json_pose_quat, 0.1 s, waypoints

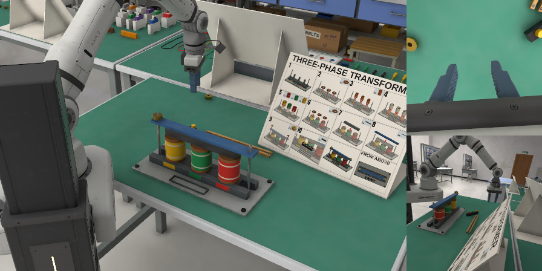R 477 -421 913, -1 0 -100, -92 39 1, 46. Base. Camera -971 -178 1620, 84 -16 -52, -18 -98 0
{"arm": {"position": [0.477, -0.421, 0.913], "rotation": [0.001, 0.553, -0.833, -0.003], "gripper": 0.046}, "base": [0.000, 0.000, 0.000]}

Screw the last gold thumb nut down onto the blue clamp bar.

{"arm": {"position": [0.552, -0.466, 0.879], "rotation": [0.001, 0.745, -0.667, 0.002]}}
